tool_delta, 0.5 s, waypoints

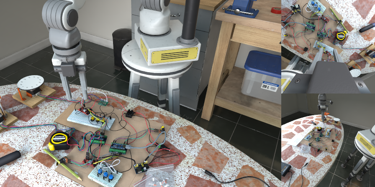R -183 446 561, -1 100 5, -100 0 -7, 35. Camera 625, 0 62 79, 100 -1 0

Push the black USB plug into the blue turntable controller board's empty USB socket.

R506508540499499455493
